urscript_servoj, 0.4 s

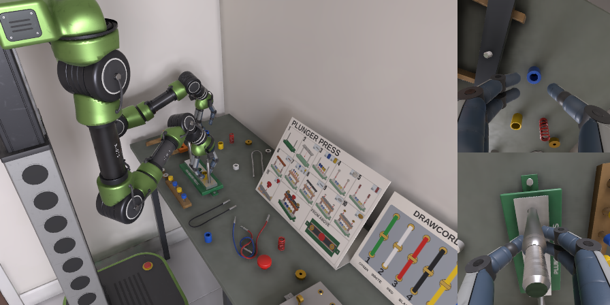R joints -34 -9 118 -22 -77 -148, 406 -54 833, -3 -3 -100, -100 0 3, 15, tips 0 -17 145, 12 16 146, -12 16 146. L joints 1 6 103 -11 -71 -164, 564 246 844, 0 0 -100, 96 29 0, 36, tips 0 27 146, 12 -26 147, -12 -26 147. Torso joints 618. Base. Camera -43 -1072 1679, 39 72 -57, 87 -50 -4
servoj([-0.5896, -0.1646, 2.0614, -0.3871, -1.3399, -2.5828]) # right
rq_move(224) # right
set_thumb([0.000, -0.017, 0.145]) # right
set_index([0.012, 0.016, 0.146]) # right
set_middle([-0.012, 0.016, 0.146]) # right
servoj([0.0108, 0.1116, 1.7926, -0.1896, -1.2331, -2.8586]) # left
rq_move(183) # left
set_thumb([0.000, 0.027, 0.146]) # left
set_index([0.012, -0.026, 0.147]) # left
set_middle([-0.012, -0.026, 0.147]) # left
set_torso([0.618])
set_base([0.000, 0.000, 0.0000])

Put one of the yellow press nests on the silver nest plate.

servoj([-0.5691, -0.1798, 2.0559, -0.3591, -1.3005, -2.5803]) # right
rq_move(254) # right
set_thumb([0.000, -0.012, 0.144]) # right
set_index([0.012, 0.013, 0.146]) # right
set_middle([-0.012, 0.013, 0.146]) # right
rq_move(182) # left
set_thumb([0.000, 0.028, 0.145]) # left
